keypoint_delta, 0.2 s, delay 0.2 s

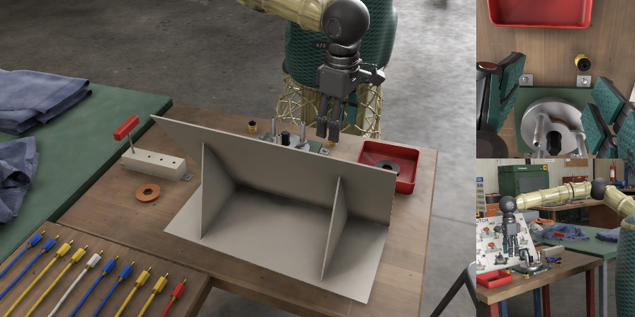R 183 536 777, 0 100 -1, -62 -1 -78, 68. Camera 658, -4 62 78, 100 7 0

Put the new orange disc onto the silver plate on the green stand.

R405491521518499479480499521
